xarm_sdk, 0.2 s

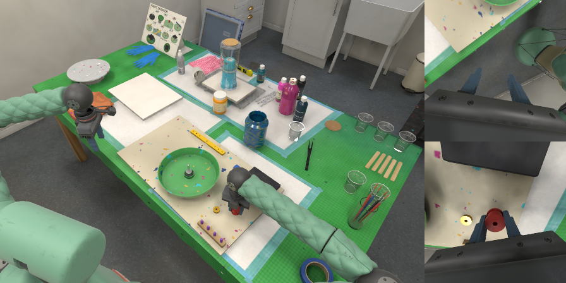R 577 -258 60, 1 0 -100, 0 -100 0, 35. L 497 279 318, 0 0 -100, -92 -39 0, 57. Base. Camera 8 -401 1061, 64 28 -72, 39 -92 0
right.set_servo_cartesian([577.3, -257.9, 59.8, 179.9, -0.3, 0.1])
right.set_gripper_position(269)
left.set_servo_cartesian([497.0, 278.8, 317.9, -180.0, -0.3, -66.9])
left.set_gripper_position(442)
base.move(0.0, 0.0, 0.0)

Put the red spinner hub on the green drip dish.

right.set_servo_cartesian([590.3, -220.2, 80.5, 179.9, -0.2, 0.1])
right.set_gripper_position(198)
left.set_servo_cartesian([497.2, 279.1, 317.3, -180.0, -0.3, -66.9])
